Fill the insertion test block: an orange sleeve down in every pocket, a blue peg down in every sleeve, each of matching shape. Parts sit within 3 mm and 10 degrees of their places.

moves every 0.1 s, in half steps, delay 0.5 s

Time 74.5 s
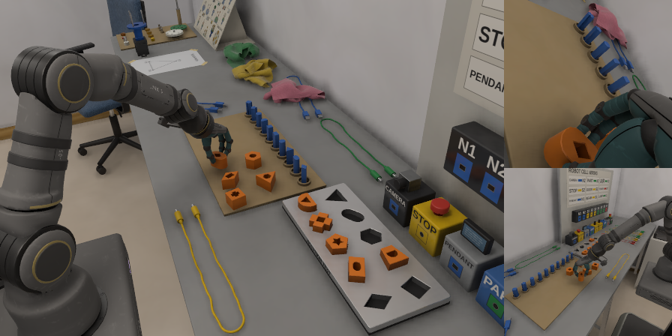C535 R470643477500600500561500579025t513520604i521557605m505557605e425556392

R628504408500502500500
R628504408
R626504408500502500500
R626504408500504500500
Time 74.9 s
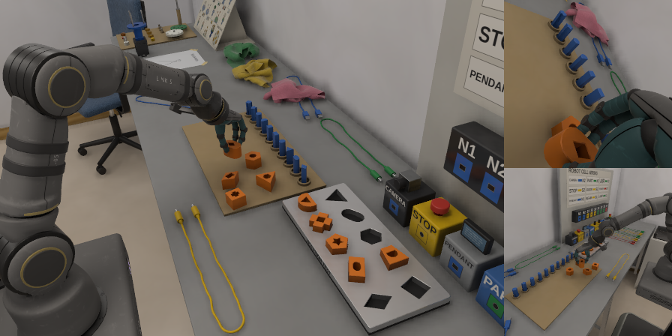C535 R484635466500600500562500578025t513520604i521557605m505557605e431555385

R626504408
R626504408
R626506408500502500500
R622510412
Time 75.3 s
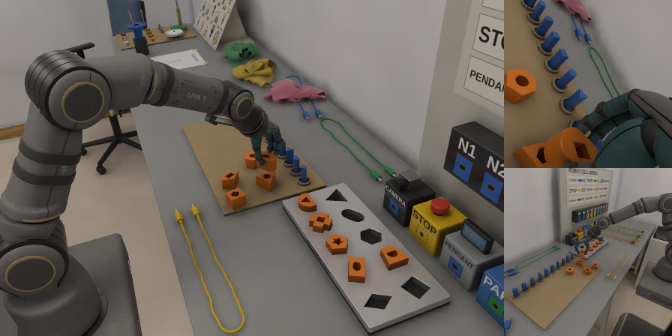C535 R505636452500600500563500578025t513520604i521557605m505557605e441558379

R612520418501502498500
R580536441501502498500
R546548464
R519540484
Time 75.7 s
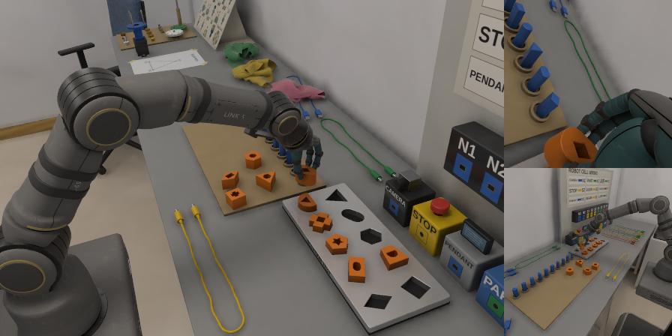C535 R526636437500600500564500577025t513520604i521557605m505557605e452565374

hold
R501508498
hold
hold
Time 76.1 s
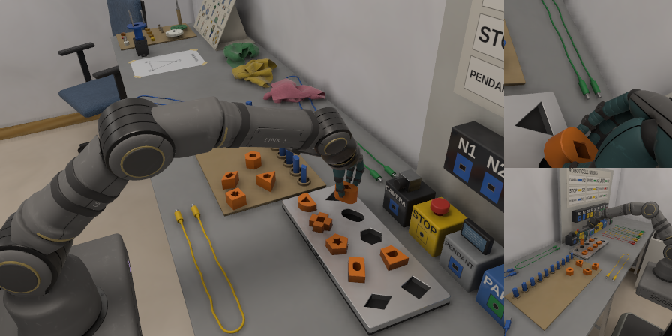C535 R543640424500600500565500576025t513520604i521557605m505557605e461574370

hold
R500500500
R500506500499498502500
R499510502
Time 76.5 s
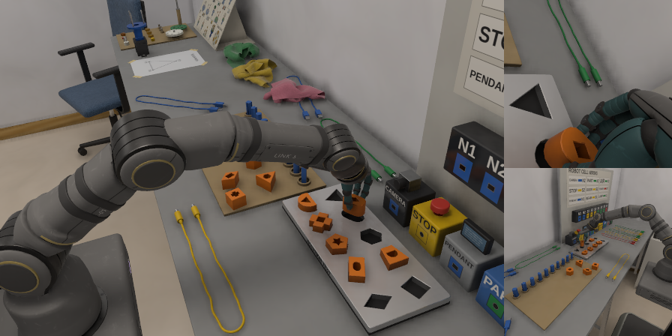C535 R545645423500600500565500576025t513520604i521557605m505557605e462575370

R499512502499498502500
R499514502
R500514500
R500514500
R500512500
R500512500
